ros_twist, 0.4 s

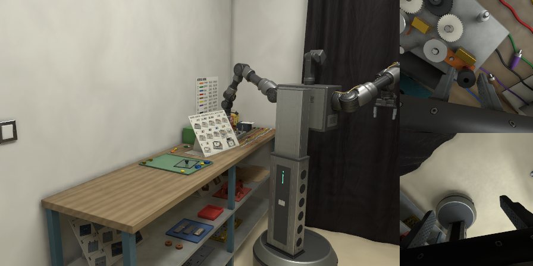R 568 -274 256, 0 0 -100, 0 -100 0, 110. L 60 736 81, 0 0 -100, -66 -75 0, 39. Base. Camera -1844 -1158 612, 63 75 -20, 76 -65 0

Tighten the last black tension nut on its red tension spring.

right_twist: {linear: {x: 0.000, y: 0.000, z: 0.000}, angular: {x: 0.00, y: 0.00, z: 0.00}}
right_gripper: {position: 0.110}
left_twist: {linear: {x: 0.001, y: 0.001, z: 0.001}, angular: {x: 0.00, y: 0.00, z: 0.78}}
left_gripper: {position: 0.039}
cmd_vel: {linear: {x: 0.000, y: 0.000}, angular: {z: 0.000}}
